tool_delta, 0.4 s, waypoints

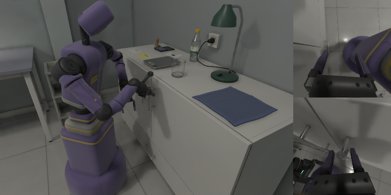R 17 524 953, 46 65 61, 80 0 -61, 40. L -118 664 983, 18 81 -56, -95 0 -31, 68. Camera 679, 0 50 87, 100 0 0

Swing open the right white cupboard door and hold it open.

R500500500500501501460 L500500500
